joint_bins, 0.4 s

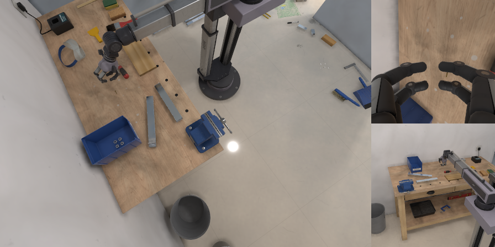R joints 92 161 175 0 -56 168, 24 -955 96, -2 -56 -83, -19 81 -55, 18, tips 18 -17 131, 18 16 131, -18 16 131, -18 -16 131. Torso joints 849. Camera 714 -808 948, -26 11 -96, 52 85 -4

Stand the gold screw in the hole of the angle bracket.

128 128 128 128 128 128 36 128 128 128 128 128 128 128 128 128 128 128 128 103
